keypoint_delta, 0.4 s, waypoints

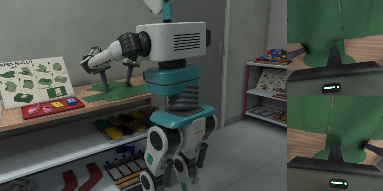R -141 358 1662, -27 96 -3, -77 -24 -59, 0. L -292 357 1555, 12 96 25, -81 24 -53, 0. Base. Camera 1253, -2 28 96, 100 6 0

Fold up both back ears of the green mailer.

R485524489513503510506503504 L515524511486503490494504495 B500500500
